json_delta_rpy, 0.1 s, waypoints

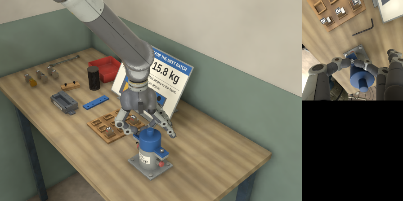R 555 -328 104, 0 0 -100, 83 -55 0, 6, tips 0 -16 158, 30 106 171, 0 13 160, -30 107 171. Base. Camera -11 -1001 818, 56 61 -56, 74 -68 0

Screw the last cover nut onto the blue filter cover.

{"arm": {"position": {"x": -0.4, "y": -0.2, "z": -0.4}, "rotation": {"roll": 0.0, "pitch": 0.0, "yaw": 23.6}, "grip": 0.09, "thumb": {"thumb_x": 0.0, "thumb_y": -3.7, "thumb_z": 0.0}, "index": {"index_x": 0.0, "index_y": 0.9, "index_z": -0.8}, "middle": {"middle_x": 0.0, "middle_y": 3.8, "middle_z": 0.1}, "ring": {"ring_x": 0.0, "ring_y": 0.0, "ring_z": -0.2}}, "base": {"forward": 0.1, "left": 0.0, "turn_left": 0.0}}
